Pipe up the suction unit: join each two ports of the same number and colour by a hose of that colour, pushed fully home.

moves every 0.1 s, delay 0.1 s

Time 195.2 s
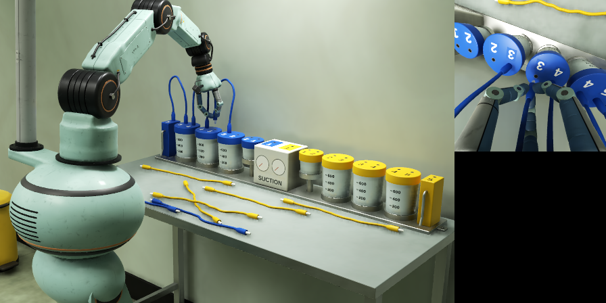C515 R489618803524597501442513581008t500490644i511507645m489507645e445529725

R498507496501500501500
R498507497501500502500
R500507500
R502507503
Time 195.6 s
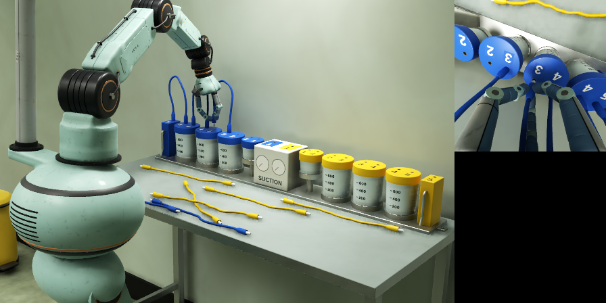C515 R488621802521598503442511581008t500490644i511507645m489507645e445529725

R503506504
R503506503
R503506503
R502505503
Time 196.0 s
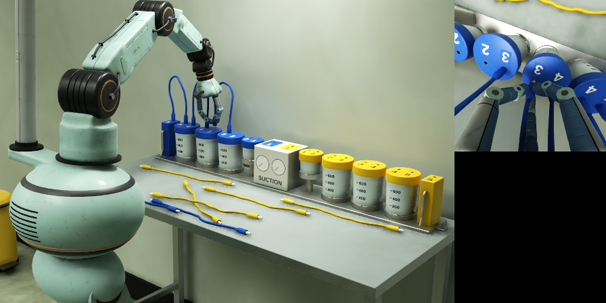C515 R490624803521598503442511580008t500490644i511507645m489507645e446532726

hold
R502502501
hold
hold
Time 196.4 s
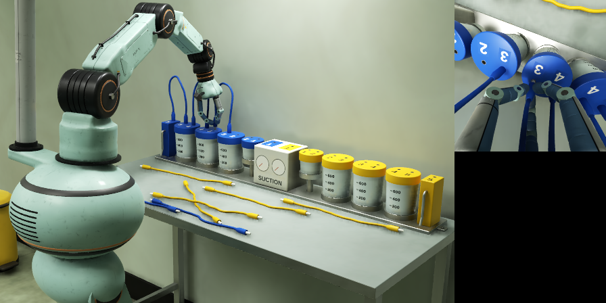C515 R490625803521598502442511580008t500490644i511507645m489507645e446533726

R500504500
R499506499
R499506499
R499505499
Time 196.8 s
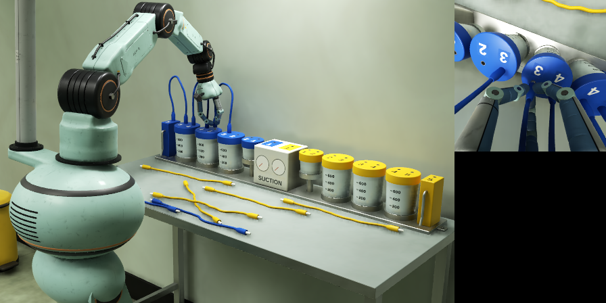C515 R490625803521598503442510581008t500490644i511507645m489507645e446532726

R499505499
hold
hold
R500504500
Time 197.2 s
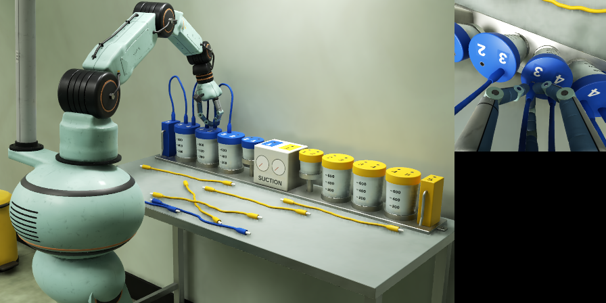C515 R489626803522598503442510581008t500490644i510507645m489507645e446532726

R500507500
R501510500
R501512500
R501514500
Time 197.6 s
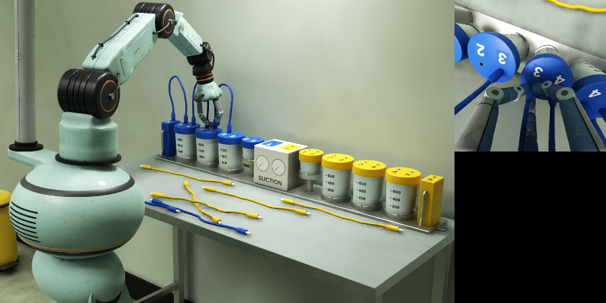C515 R490627803522598503442510581008t500490644i511507645m489507645e446533727

R501515500
R501516500
R501514500
R502516500
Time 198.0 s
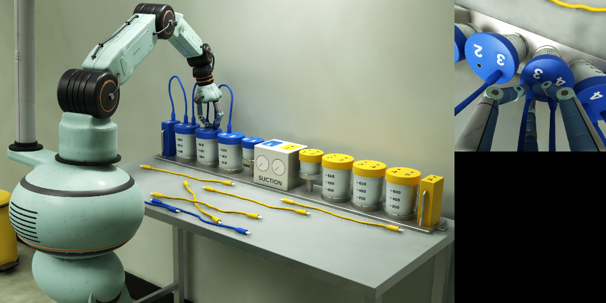C515 R490628803522598504442510581008t500490644i510507645m489506645e447533727

R502517500
R501518500
hold
hold
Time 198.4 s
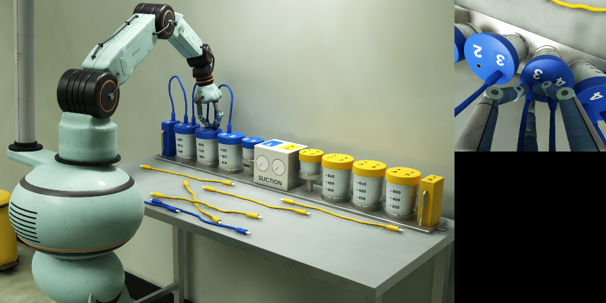C515 R489628803522598504441510581007t500490644i510507644m489506644e447533727

R502518500
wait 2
R502509500t500519489i477486483m525486483
R502501501t500501500i499500500m501500500
R501499501t500498500i501501500m499500500
R501499500t500496500i502502500m497501500
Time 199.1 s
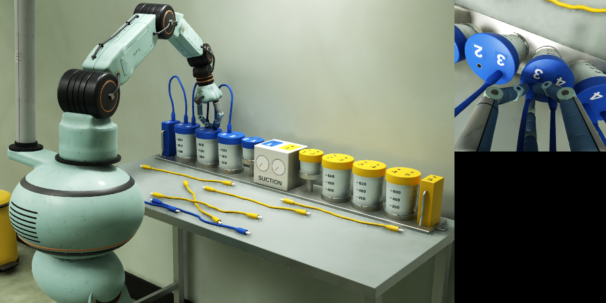C515 R490628803521598503442510580011t500488645i512508645m488507645e446533727

R500496500500503500500t500491500i507504500m493504500
R499491500500506500500t500488501i509504501m491505501
R497485500500508500500t500491502
R496479500500511500500m496503501
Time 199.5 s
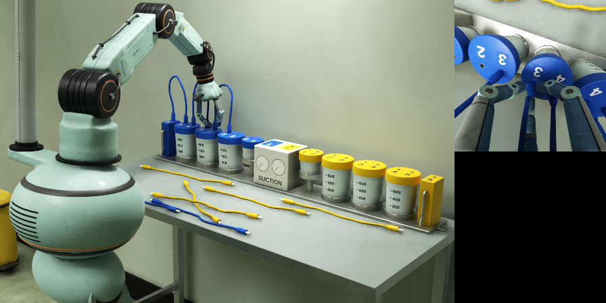C515 R489625803521598502446510584028t500478645i519512646m481511646e446532726

R495469501500514500500
R495460501500515500500
R496454500500511500500
R498450500499506500500
